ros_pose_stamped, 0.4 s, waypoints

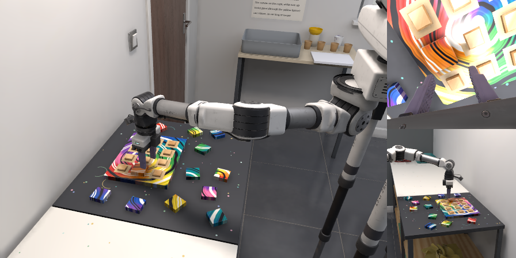R 860 80 69, 0 0 -100, -21 -98 0, 55. Base. Camera 529 919 749, 17 -83 -52, -98 -22 3
pose: {position: {x: 0.8596, y: 0.0801, z: 0.0686}, orientation: {x: 0.994, y: -0.106, z: -0.001, w: 0.001}}
gripper: {position: 0.0549}
base: {forward: 0.0000, left: 0.0000, turn_left: 0.000}

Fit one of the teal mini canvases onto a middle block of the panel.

pose: {position: {x: 0.7479, y: 0.0542, z: 0.0727}, orientation: {x: 0.874, y: -0.487, z: -0.001, w: 0.002}}
gripper: {position: 0.0699}
base: {forward: -0.0002, left: -0.0001, turn_left: 0.000}
